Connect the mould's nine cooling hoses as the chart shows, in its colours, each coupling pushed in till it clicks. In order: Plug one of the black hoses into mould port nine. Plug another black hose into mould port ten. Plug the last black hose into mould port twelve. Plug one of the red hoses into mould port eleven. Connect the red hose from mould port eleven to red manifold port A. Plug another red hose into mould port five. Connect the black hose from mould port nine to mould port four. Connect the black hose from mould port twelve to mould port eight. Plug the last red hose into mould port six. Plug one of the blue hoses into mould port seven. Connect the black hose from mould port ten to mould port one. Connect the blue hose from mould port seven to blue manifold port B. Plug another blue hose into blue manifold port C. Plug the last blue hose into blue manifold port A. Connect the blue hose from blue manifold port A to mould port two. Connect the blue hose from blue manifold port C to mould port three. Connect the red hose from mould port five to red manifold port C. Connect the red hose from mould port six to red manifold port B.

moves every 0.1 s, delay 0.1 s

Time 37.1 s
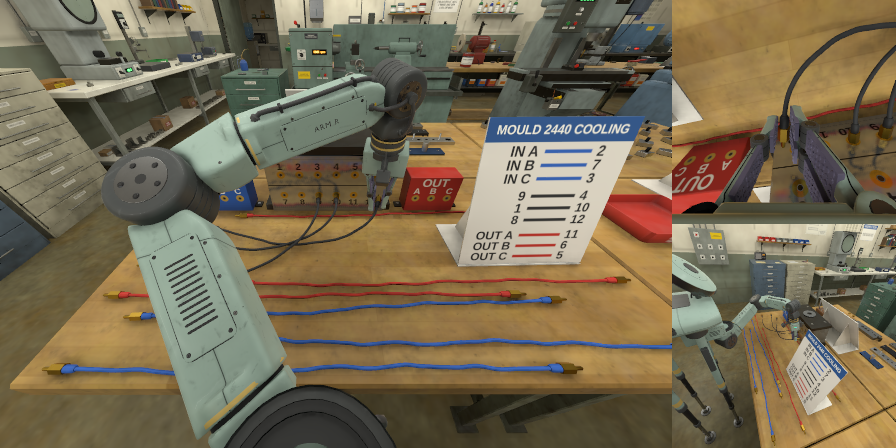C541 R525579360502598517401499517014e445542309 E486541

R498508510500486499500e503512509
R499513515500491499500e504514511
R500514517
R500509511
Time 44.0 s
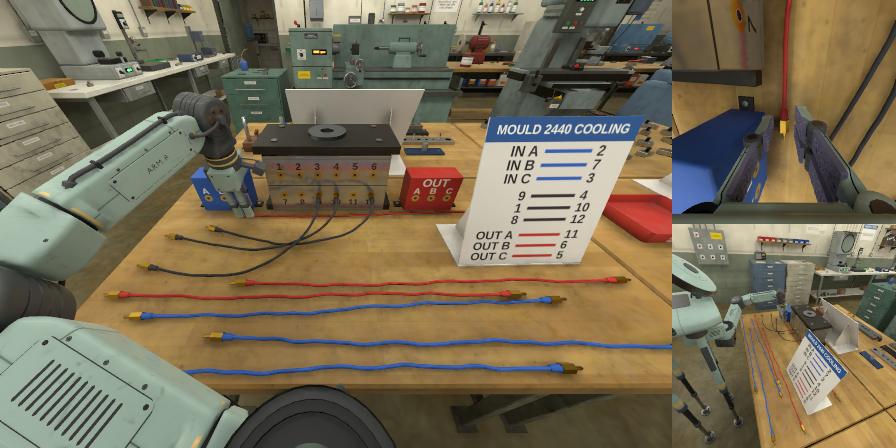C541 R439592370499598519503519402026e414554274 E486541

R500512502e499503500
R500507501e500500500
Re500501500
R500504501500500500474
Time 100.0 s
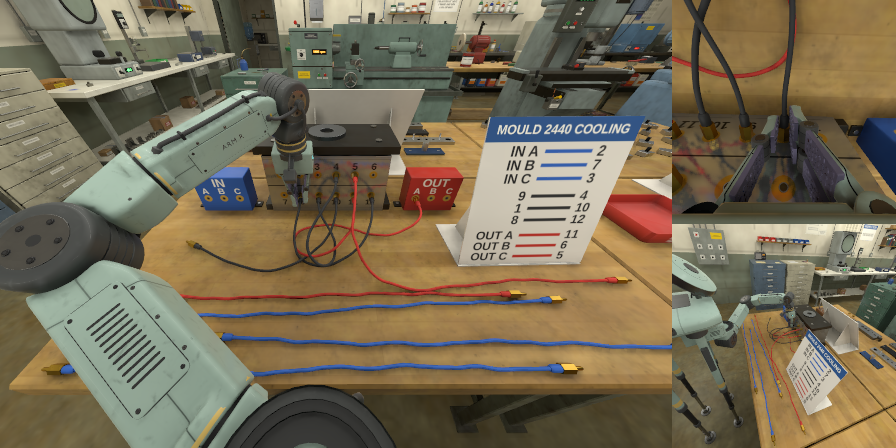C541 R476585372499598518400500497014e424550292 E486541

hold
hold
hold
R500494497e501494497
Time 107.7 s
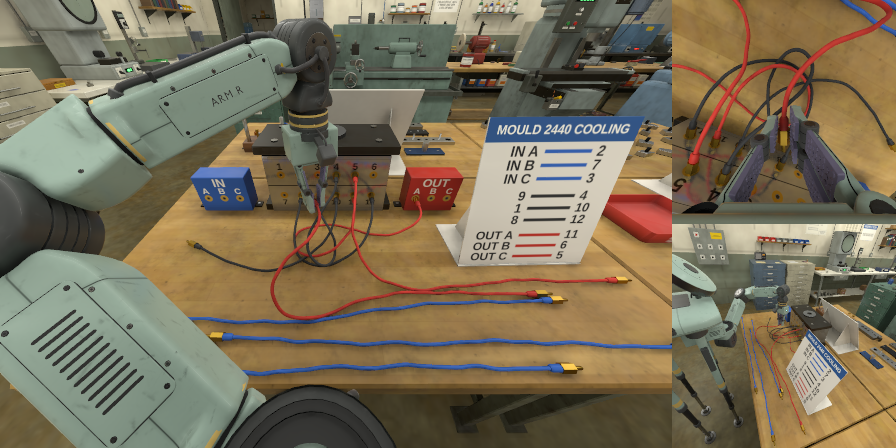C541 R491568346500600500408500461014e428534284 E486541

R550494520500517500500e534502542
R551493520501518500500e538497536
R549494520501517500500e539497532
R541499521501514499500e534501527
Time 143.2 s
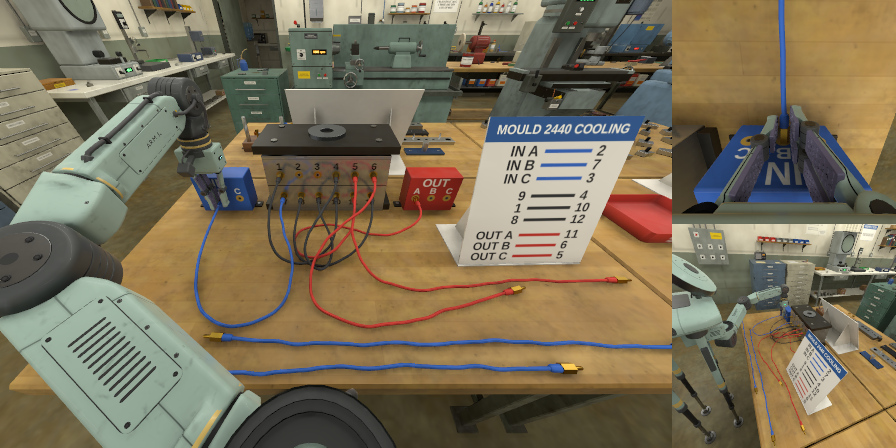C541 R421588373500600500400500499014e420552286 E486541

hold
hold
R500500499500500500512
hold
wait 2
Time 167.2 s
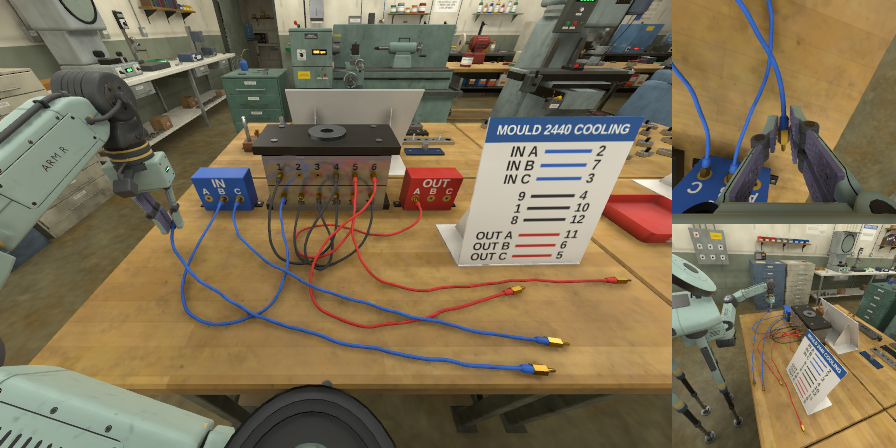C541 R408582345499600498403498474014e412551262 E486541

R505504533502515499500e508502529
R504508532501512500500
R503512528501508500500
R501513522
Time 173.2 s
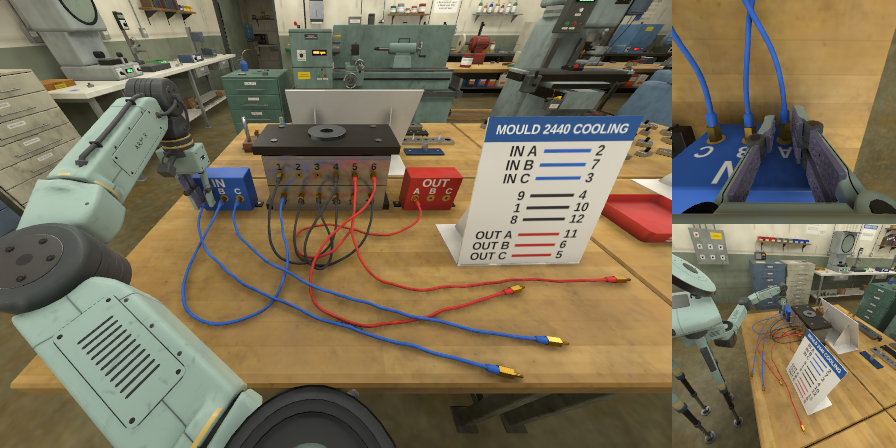C541 R410588373500600500400500499021e420555288 E486541

R498500500
hold
hold
hold
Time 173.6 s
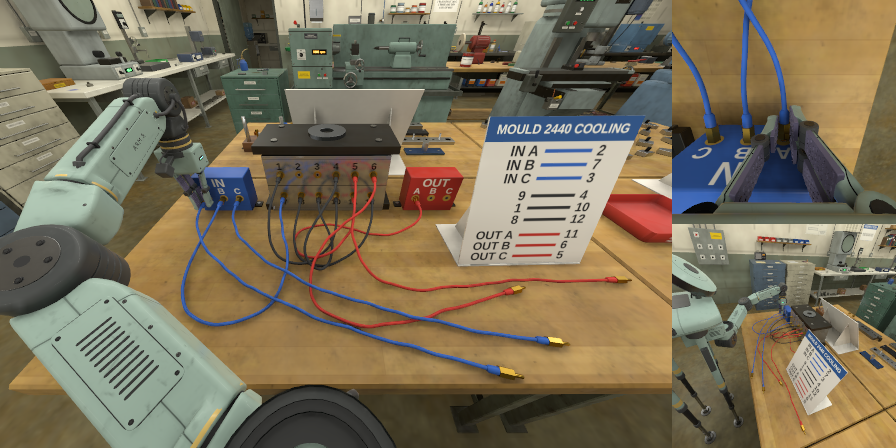C541 R410588373501600500400501500013e420555288 E486541

hold
hold
R499500505
R499500510
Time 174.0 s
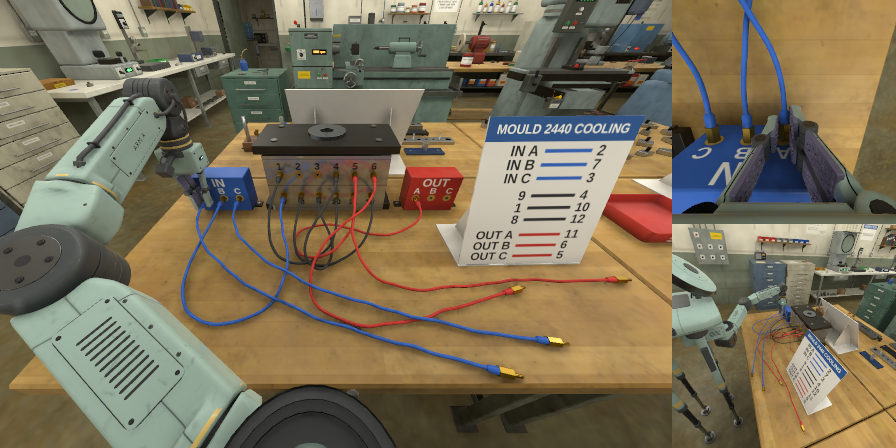C541 R410588373501600500400501500012e420555288 E486541

R498500514
R498500516
hold
hold
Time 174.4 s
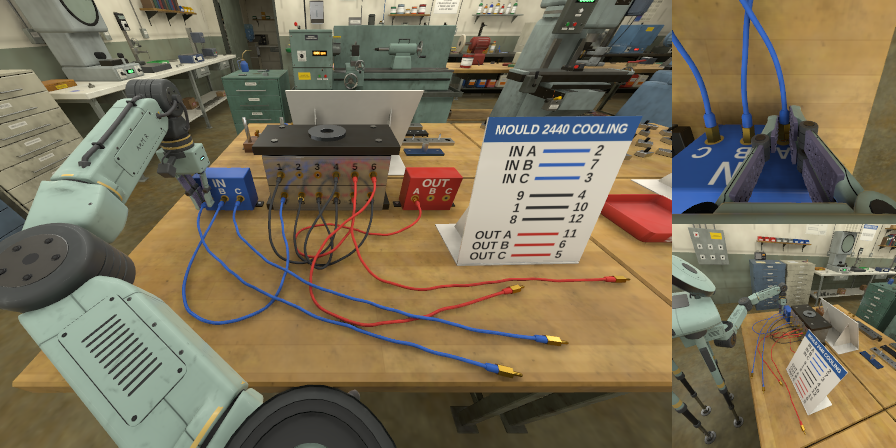C541 R410588374501600500400501499012e420556290 E486541

R499503502500500500500 B500500500
hold
hold
hold
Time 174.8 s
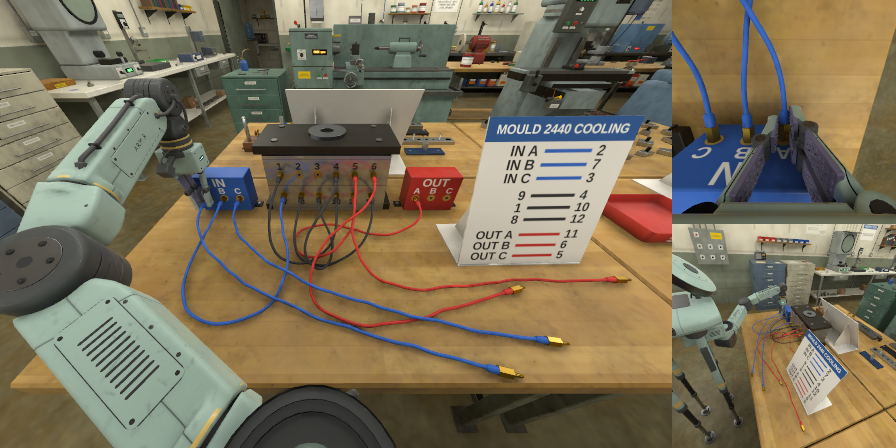C541 R410588373501600500400501499012e420555288 E486541

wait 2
R500502502
R500502500
R501501500
R501501499499500500510
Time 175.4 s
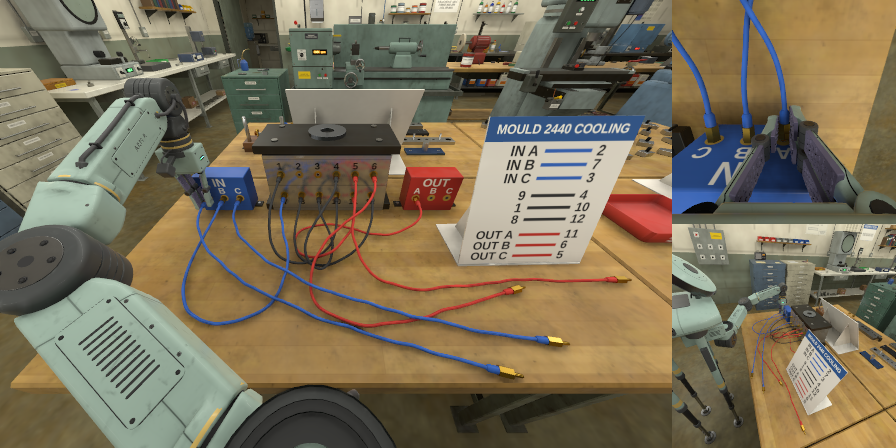C541 R410588373500600500400500499012e420555288 E486541

hold
hold
R500500500
hold
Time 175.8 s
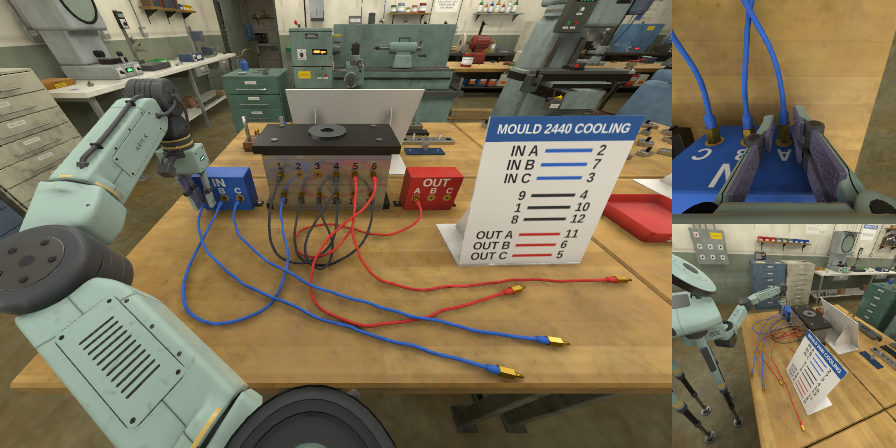C541 R410589373501600499400501499023e420556288 E486541

hold
R499499497
R499498493500500501477
hold
R500499498
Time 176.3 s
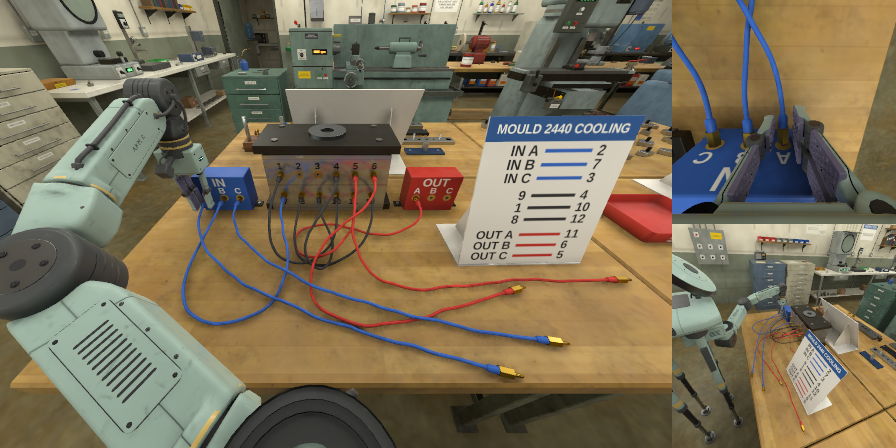C541 R410588371500600499400500499019e420555287 E486541

hold
hold
hold
hold
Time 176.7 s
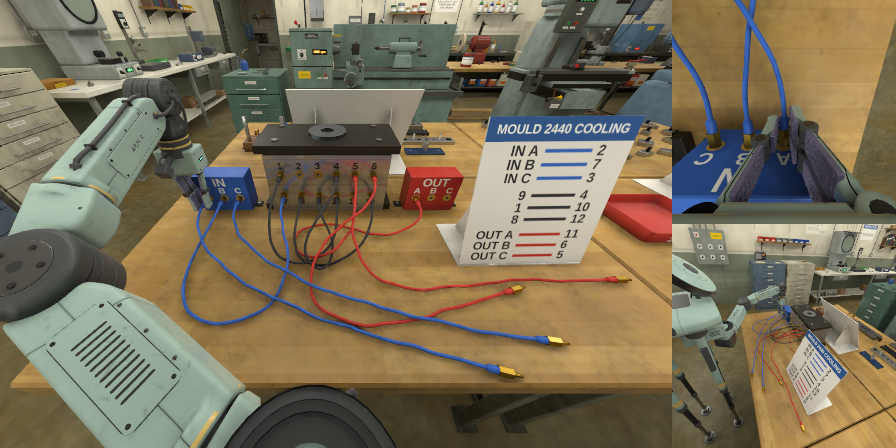C541 R410588371500600499400500499013e419555286 E486541

hold
R500500507
R500500512
R500500515
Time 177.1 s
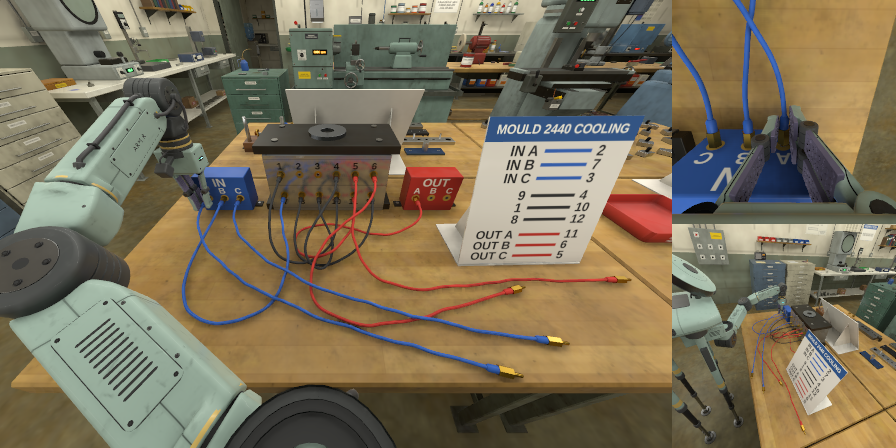C541 R410588372500600498400500500013e420555288 E486541

R500500516
hold
R499500510
hold
hold
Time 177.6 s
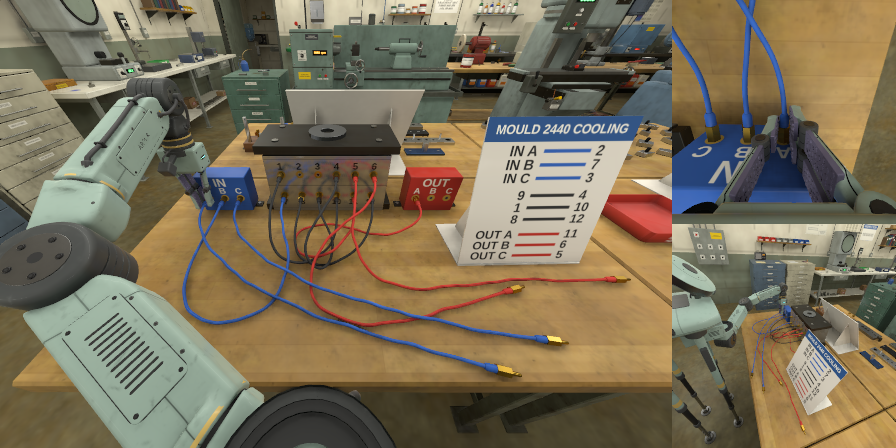C541 R410588374500600499400500499013e421556290 E486541

R499500506
R500500502
R500500500
R500500499
R500500499
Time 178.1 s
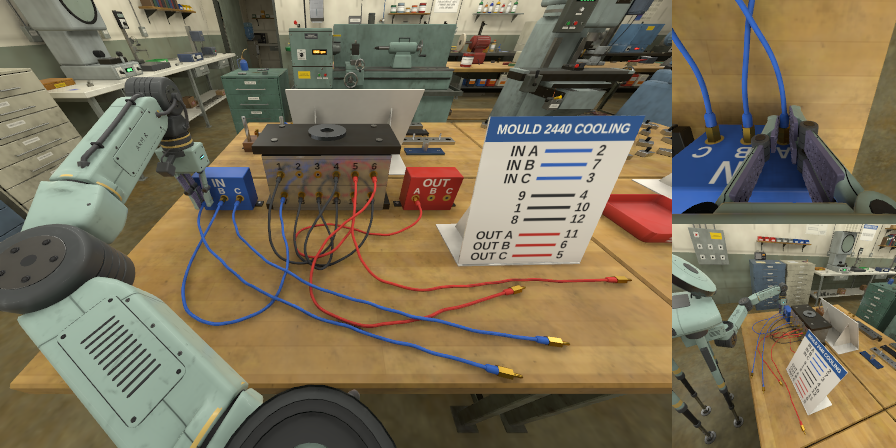C541 R410588373500600499400500499013e420556289 E486541

hold
hold
R500500499500500500513
hold
hold
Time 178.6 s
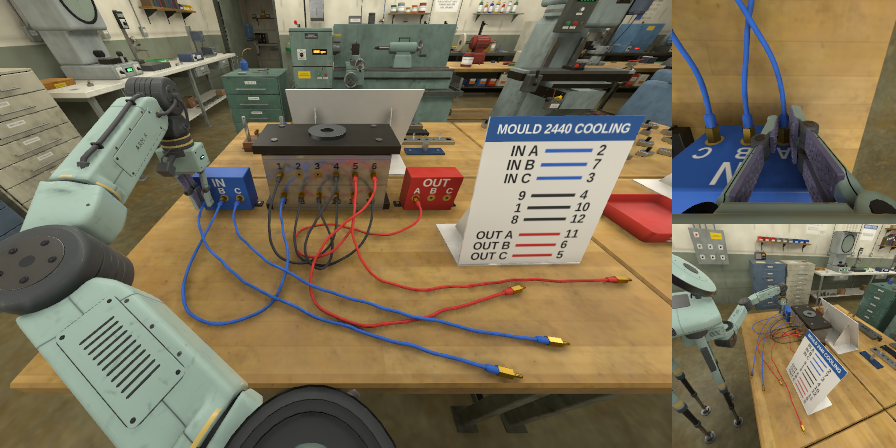C541 R410588373500600499400500499016e420556288 E486541

hold
hold
hold
R500494497
R500483492e500490494
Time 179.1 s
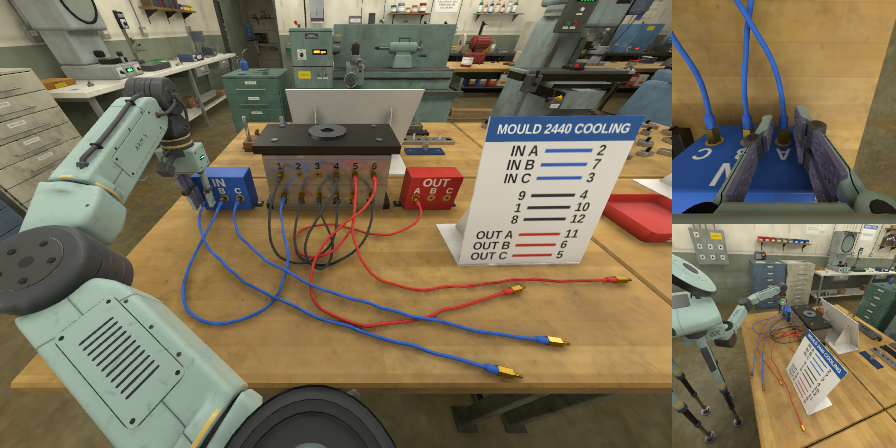C541 R410588373500600499400500499026e420556288 E486541

R500470486e501482490
R501460481500501499500e502479488
R509460476500504499500e500481483
R522467472500508499500e496485477
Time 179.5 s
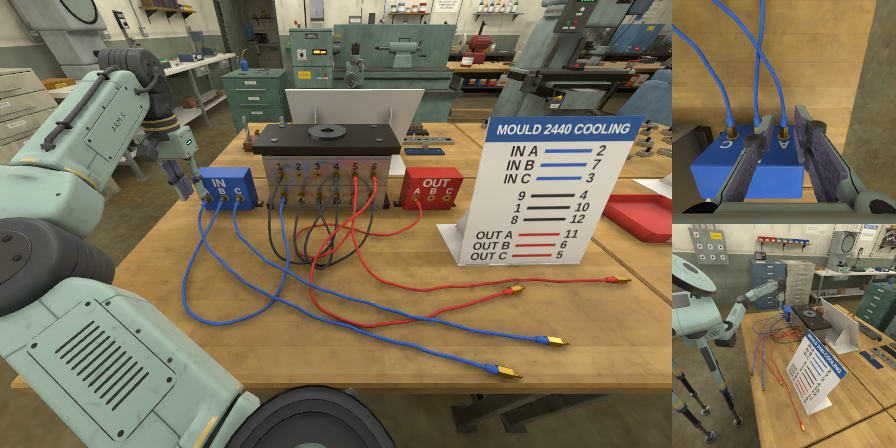C541 R411574366500600500400500500026e420549284 E486541

R533481470500511499500
R542493471500514499500e491494471
R546502472500516499500e493492471
R548505473500517498500e494496476
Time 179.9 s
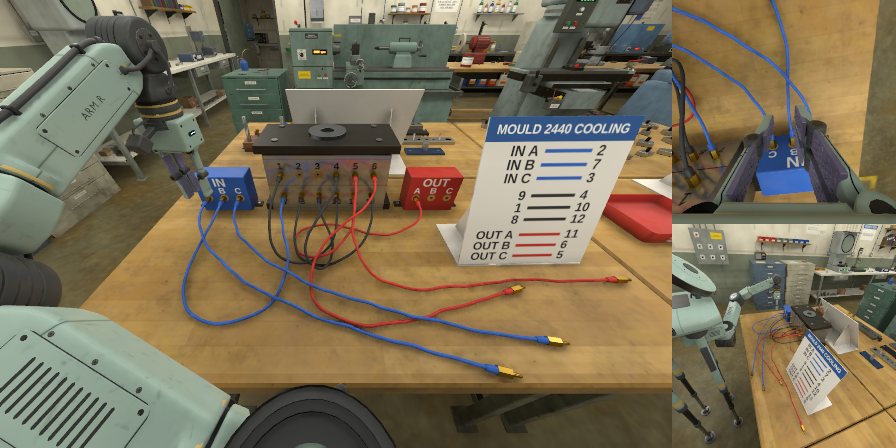C541 R426567354500600501402500518026e418545273 E486541

R548505473500517497500e494503482
R548505473500517497500e494506487
R548505473500517498500e495506491
R548505473500516498500e496506494
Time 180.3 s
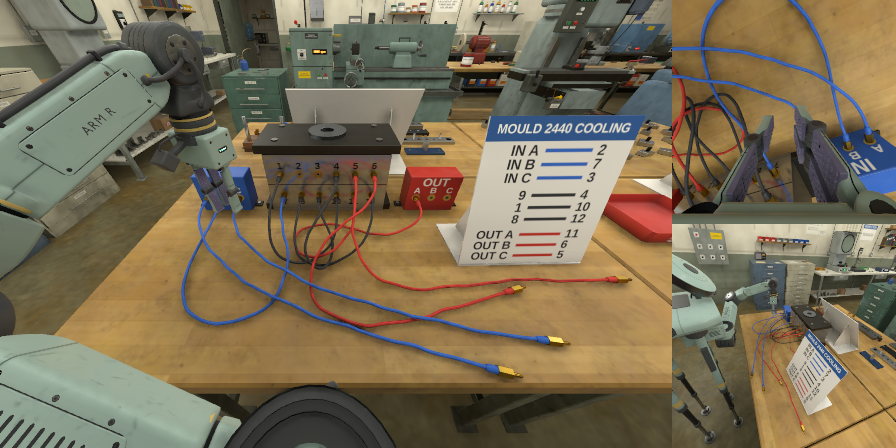C541 R446569342502600502409501541026e415544265 E486541

R549506473500517498500e497505497
R548505473500517497500e498504500
R547505473500517497500
R548505473500517498500
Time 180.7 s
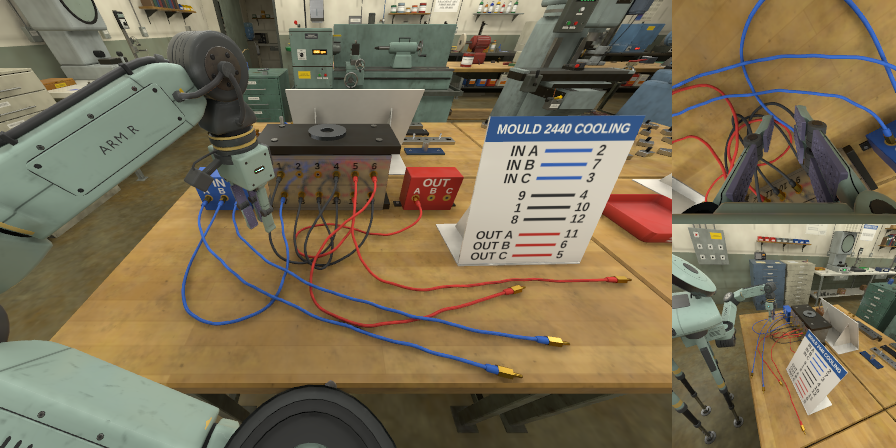C541 R466571331504600502422502562026e414546263 E486541

R548505473500516498500
R549505473500517498500e504498513
R548505473500517498500e506496515
R549505472500517498500e508495519
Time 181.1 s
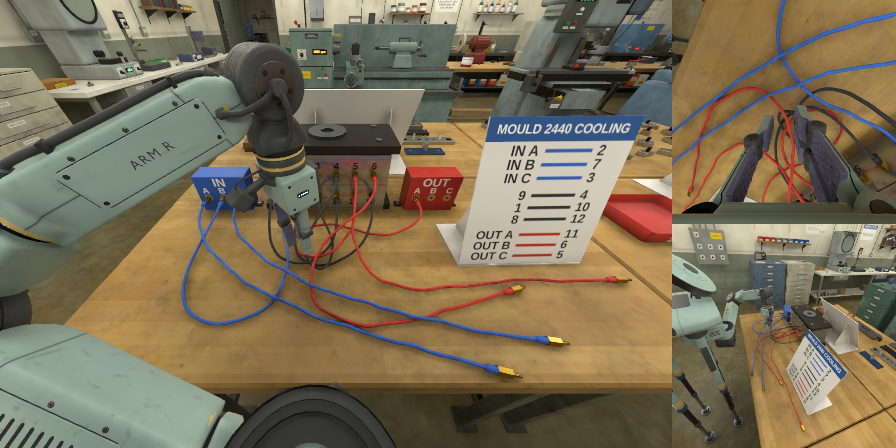C541 R486573319506600502439502580026e415546267 E486541

R548505473500517497500e510500528
R549505472500517497500e513500533
R548505473500516498500e517494532
R548505473501517498500e522488531
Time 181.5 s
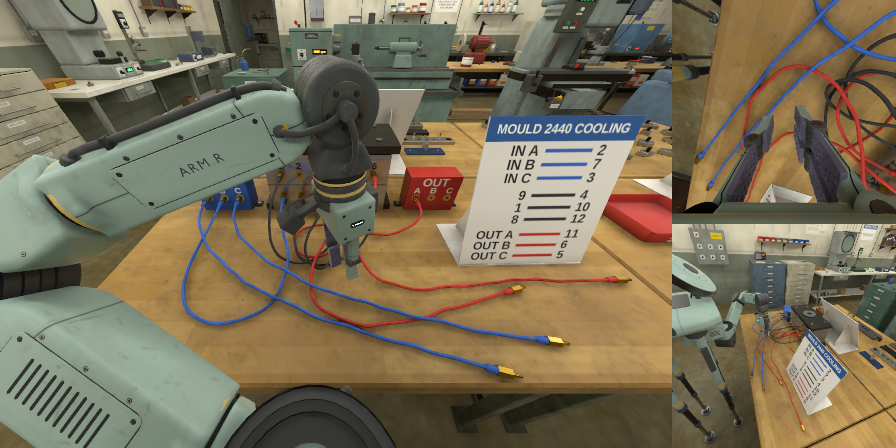C541 R507575308508600501460503592026e420544277 E486541

R549505472501517498500e527493540
R548505473500517498500e534503553
R548505473500517498500e543508559
R549504473500517497500e550506555
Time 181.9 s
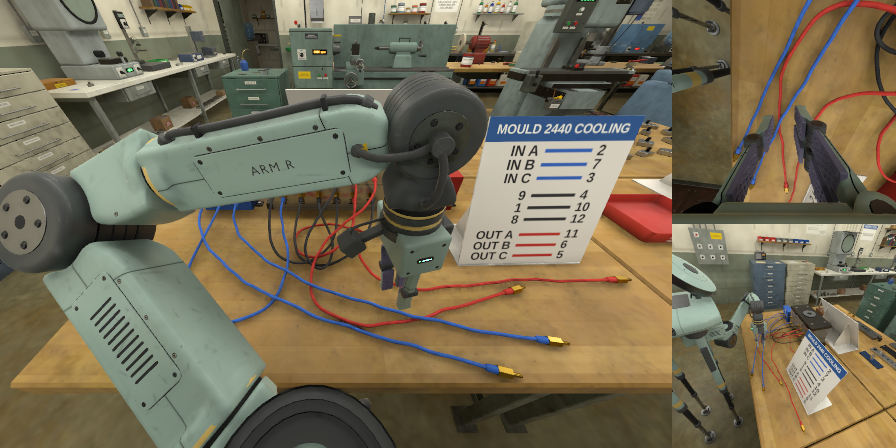C541 R527577296510600500484501599026e431541295 E486541

R548504472500516497500e557505549
R548505472500516498500e560500541
R547506473500516498500e565504537
R546507473500516498500e565504530
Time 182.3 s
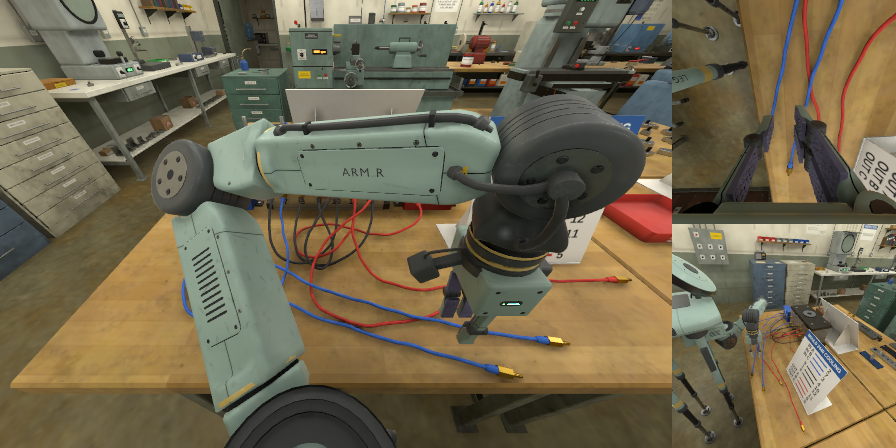C541 R547579285511599498508501600026e455541315 E486541

R537512479500513498500e555511524
R522519488500508498500e534516516
R509519495e515515509
R502510499
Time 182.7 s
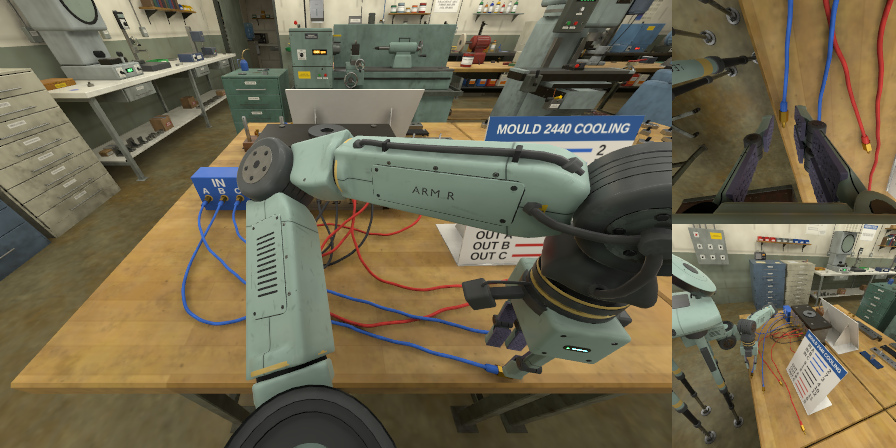C541 R560585277512599497524500597026e477545326 E486541

hold
hold
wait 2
R500508500
R500516501
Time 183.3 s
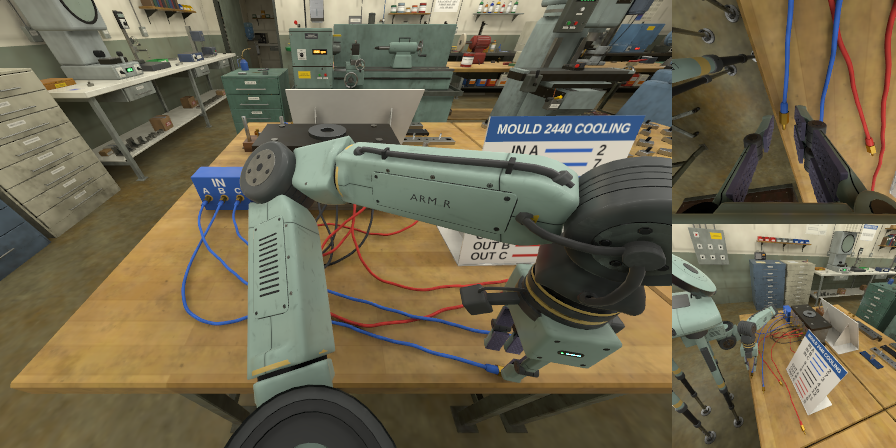C541 R560587277513599497524500597026e478547327 E486541

R500521501500501500500
R500521501
R500517500
R500511500
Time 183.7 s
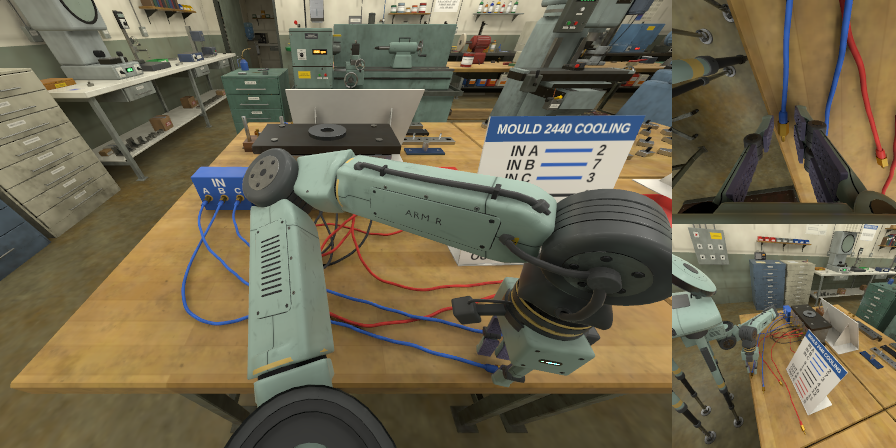C541 R560595278513599497525500597026e478550328 E486541

R500506500
R500506500500500500474
hold
hold
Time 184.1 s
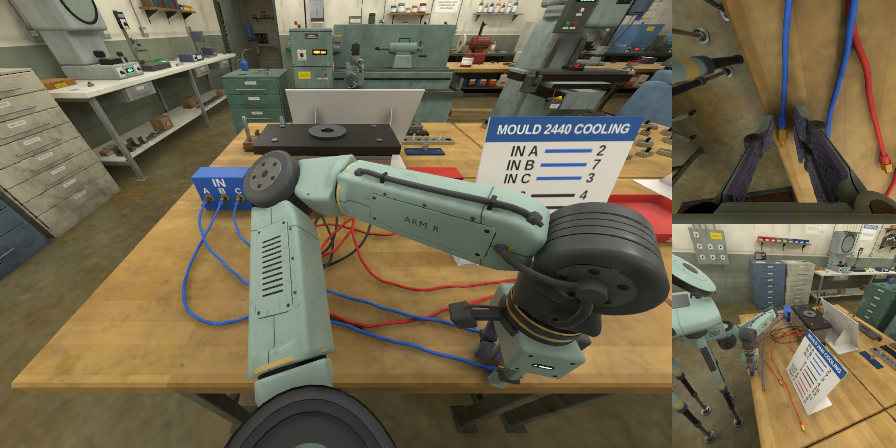C541 R560597278513599498524499597025e478551329 E486541

hold
R499505496
hold
hold
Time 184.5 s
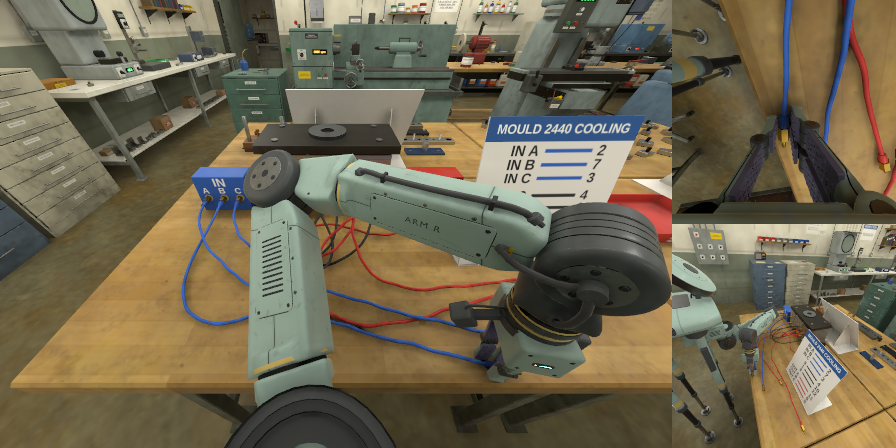C541 R560597278513599498524498597015e478551329 E486541

hold
hold
hold
R499493498
R498480499
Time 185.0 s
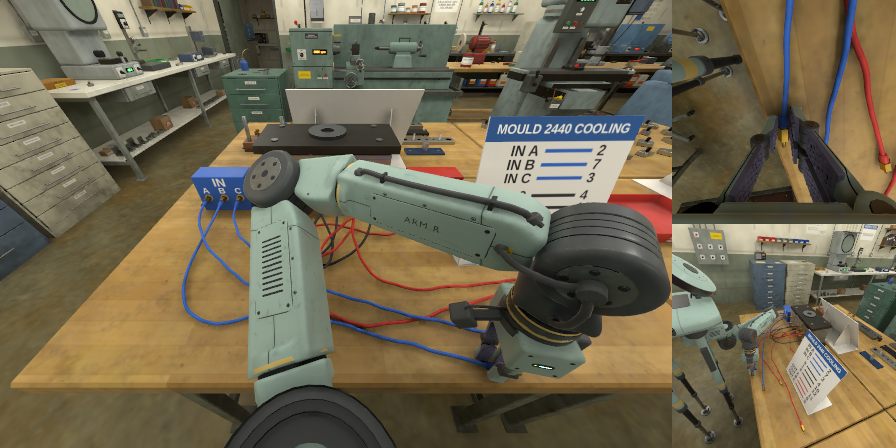C541 R560597278514599498524499597014e478551329 E486541

R495466505499497500500e493487493
R490460511500493501500
R481467519500487501500
R474480525500484500500
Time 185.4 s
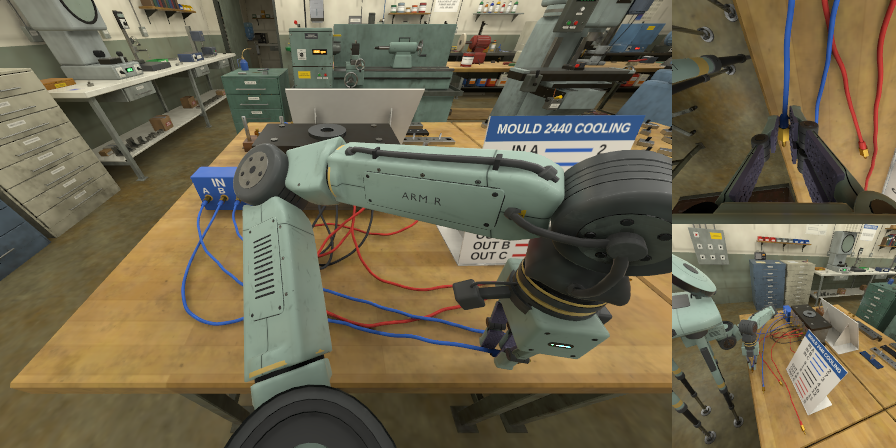C541 R558584280513599497520500598013e474547326 E486541

R471489529500482500500
R469492530500481501500
R470494529500481501500
R471494529500481501500e464504482
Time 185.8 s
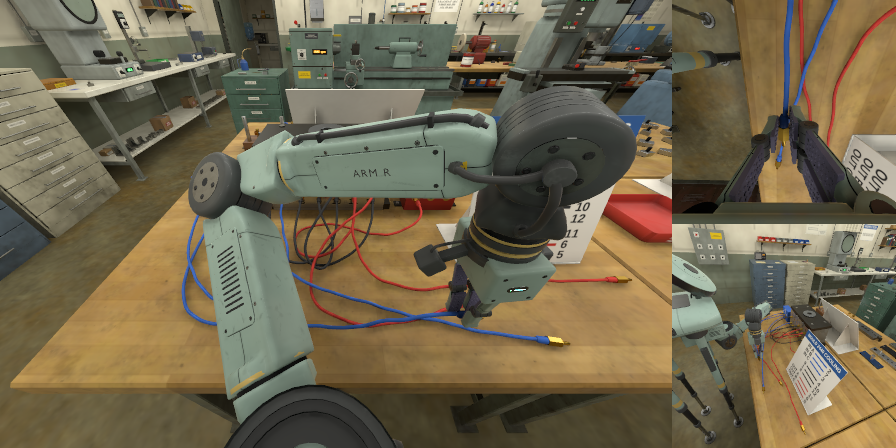C541 R546578292514599500494500600013e458549321 E486541

R470494529500481501500e466503480
R470494529501482501500e465496473
R470494529501482501500e465489467
R470494529500481500500e471494471
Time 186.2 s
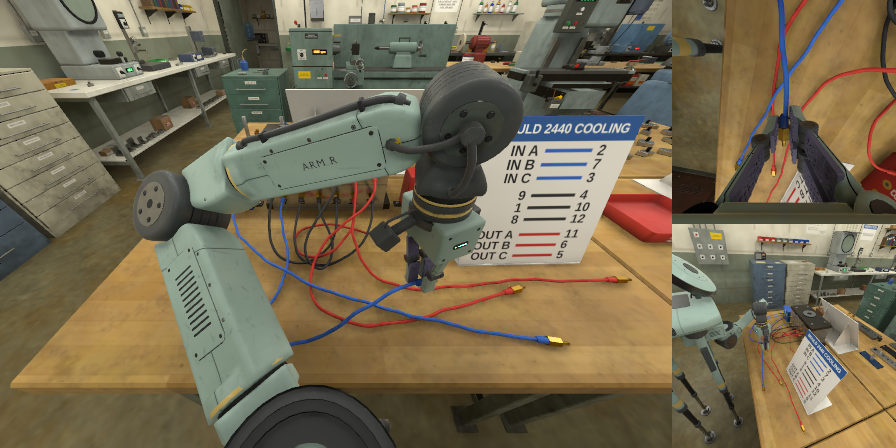C541 R533575304513599504467501594013e443550312 E486541

R470494529500481500500e476500477
R470494530501481501500e480501480
R471494529501482501500e484500482
R471494528500482501500e486498482
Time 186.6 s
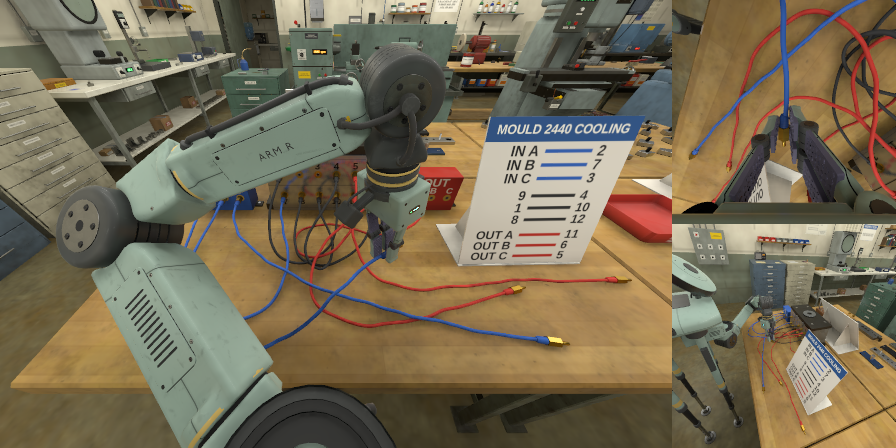C541 R520573317511599507442501581013e432549301 E486541

R471494529500481500500e486487473
R470494529501481500500e488483471
R470493529501481501500e491489479
R470494529501482501500e495494487
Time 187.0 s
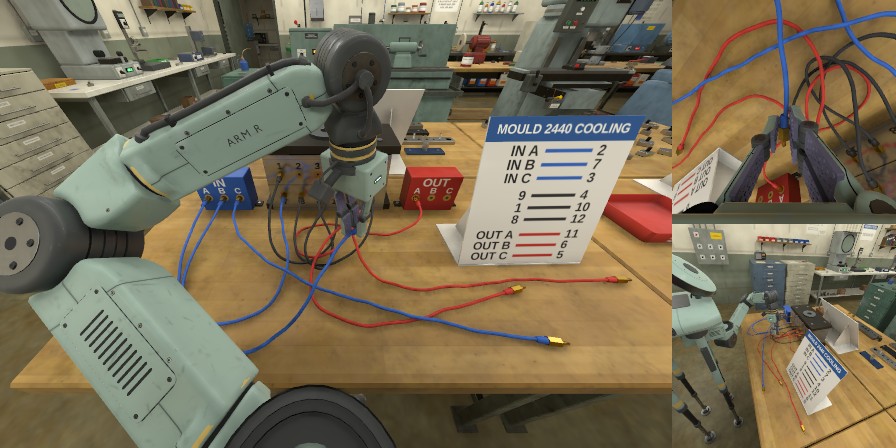C541 R507570329509599510422501562013e426545290 E486541

R470494530500482501500e496495490
R470493529501481500500e498495492
R471494529501481500500e499494493
R470494529501481501500
